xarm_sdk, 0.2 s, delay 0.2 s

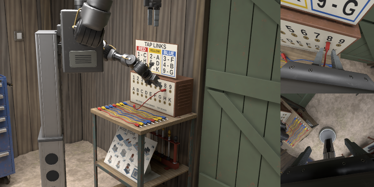R 380 -77 1444, 0 0 -100, 0 -100 0, 110. L 554 422 1015, 67 38 -64, 49 -87 0, 26. Base. Camera 1 -1576 1510, 20 94 -26, 98 -21 2
right.set_servo_cartesian([379.7, -76.8, 1443.7, 180.0, 0.1, 0.0])
right.set_gripper_position(850)
left.set_servo_cartesian([554.5, 422.5, 1015.0, 179.9, -50.4, 29.3])
left.set_gripper_position(202)
base.move(0.0, 0.0, 0.0)

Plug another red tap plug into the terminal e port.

right.set_servo_cartesian([378.4, -77.5, 1444.1, 180.0, 0.0, 0.0])
left.set_servo_cartesian([470.4, 446.2, 1005.9, 179.8, -50.4, 40.5])
